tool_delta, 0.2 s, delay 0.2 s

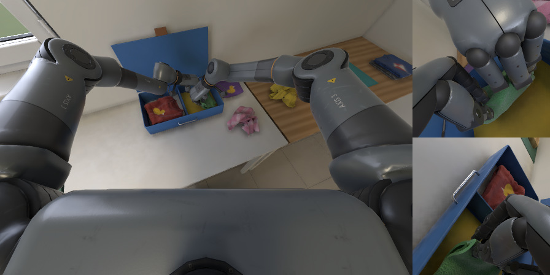R -31 573 506, 8 94 32, -94 18 -30, 1, tips 14 34 124, 24 52 125, 6 52 127, -12 45 120. L -62 574 579, 13 97 20, -93 19 -32, 3, tips 19 -33 124, 24 -52 125, 6 -53 126, -13 -47 121. Base. Head 0 63. Camera 655, 0 89 45, 100 0 0

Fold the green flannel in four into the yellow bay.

R505519514488499500499t507535484i498479490m500487493r500499499 L504520515489500500497t502468486i498522489m500512494r499500500 B500500500
